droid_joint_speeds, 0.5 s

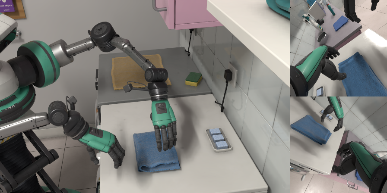R joints 108 23 -88 81 -95 61 -161, 605 36 146, 1 0 -100, 74 67 1, 44, tips 15 17 124, 21 76 125, 4 76 126, -13 77 122, -28 79 109. L joints -50 138 49 71 138 -46 -35, 659 234 116, 1 0 -100, -72 70 -1, 71, tips 15 -3 124, 21 -89 125, 4 -89 125, -13 -89 122, -28 -90 109. Torso joints 197. Camera 1142 -403 786, -55 65 -53, 78 62 -5

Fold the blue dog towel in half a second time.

[0.00, 0.00, 0.00, 0.00, 0.00, 0.00, 0.00, 0.54, 0.000, 0.000, 0.000, 0.000, 0.000, 0.000, 0.000, 0.000, 0.000, 0.000, 0.000, 0.000, 0.000, 0.000, 0.000, 0.05, 0.00, 0.02, -0.02, 0.00, -0.07, 0.02, 0.27, 0.000, 0.000, 0.000, 0.000, 0.000, 0.000, 0.000, 0.000, 0.000, 0.000, 0.000, 0.000, -0.001, 0.000, -0.001, 0.000]
